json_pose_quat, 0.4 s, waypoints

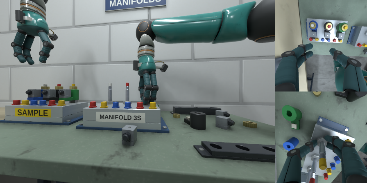R 506 14 74, 0 1 -100, -93 -38 0, 19, tips 0 -17 145, 12 17 146, -12 20 146. L 463 397 217, 1 -1 -100, 0 -100 1, 44, tips 0 32 146, 12 -30 147, -12 -30 147. Base. Head 6 0. Camera 183 9 104, 99 10 0, 10 -99 0
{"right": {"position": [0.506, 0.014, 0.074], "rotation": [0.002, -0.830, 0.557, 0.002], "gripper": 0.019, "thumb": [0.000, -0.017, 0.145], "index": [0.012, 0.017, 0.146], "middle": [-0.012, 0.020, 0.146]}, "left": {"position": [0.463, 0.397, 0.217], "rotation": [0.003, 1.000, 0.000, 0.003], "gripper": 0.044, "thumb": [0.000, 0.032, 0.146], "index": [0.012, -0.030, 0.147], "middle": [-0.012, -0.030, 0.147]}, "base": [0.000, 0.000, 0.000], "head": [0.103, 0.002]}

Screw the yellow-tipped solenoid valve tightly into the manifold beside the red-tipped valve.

{"right": {"position": [0.506, 0.013, 0.074], "rotation": [0.001, -0.496, 0.868, 0.004], "gripper": 0.004, "thumb": [0.000, -0.004, 0.140], "index": [0.012, 0.008, 0.143], "middle": [-0.012, 0.010, 0.143]}, "left": {"position": [0.463, 0.397, 0.218], "gripper": 0.045}, "head": [0.103, 0.000]}
